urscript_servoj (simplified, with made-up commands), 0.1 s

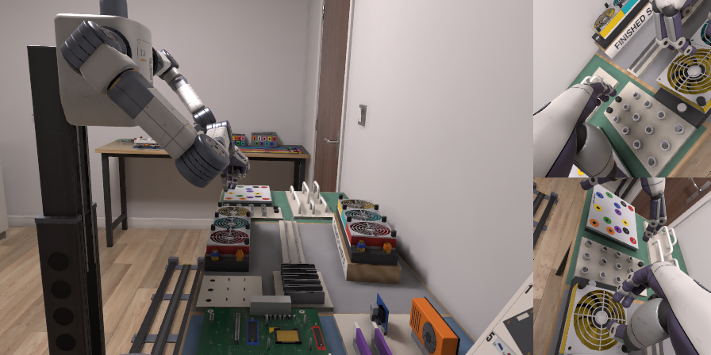R joints 46 8 -85 103 33 -63 24, 356 168 958, 0 0 -100, 37 93 0, 25, tips 15 27 124, 24 67 125, 6 67 125, -10 40 66, -21 39 59. L joints 42 95 -89 130 17 -24 60, 340 350 972, 0 0 -100, -94 34 0, 96, tips 15 28 114, 21 -121 115, 4 -122 116, -13 -122 112, -28 -117 92. Torso joints 861. Base. Camera 419 -1158 1299, 5 97 -22, 100 -4 3
right: servoj([0.8004, 0.1429, -1.4758, 1.7968, 0.5686, -1.0933, 0.4168])
right: rq_move(189)
right: set_thumb([0.015, 0.027, 0.124])
right: set_index([0.024, 0.067, 0.125])
right: set_middle([0.006, 0.067, 0.125])
right: set_ring([-0.010, 0.040, 0.066])
right: set_little([-0.021, 0.039, 0.059])
left: servoj([0.7244, 1.6631, -1.5562, 2.2686, 0.3027, -0.4157, 1.0391])
left: rq_move(0)
left: set_thumb([0.015, 0.028, 0.114])
left: set_index([0.021, -0.121, 0.115])
left: set_middle([0.004, -0.122, 0.116])
left: set_ring([-0.013, -0.122, 0.112])
left: set_little([-0.028, -0.117, 0.092])
set_torso([0.861])
set_base([0.000, 0.000, 0.0000])

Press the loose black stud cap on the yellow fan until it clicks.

right: servoj([0.8059, 0.2843, -1.4388, 1.9266, 0.5469, -1.1306, 0.5031])
right: set_thumb([0.015, 0.028, 0.124])
right: set_middle([0.006, 0.068, 0.125])
left: servoj([0.7246, 1.6658, -1.5527, 2.2721, 0.3111, -0.4183, 1.0320])
left: set_middle([0.004, -0.122, 0.115])
left: set_ring([-0.012, -0.121, 0.112])
left: set_little([-0.028, -0.119, 0.092])
set_torso([0.860])
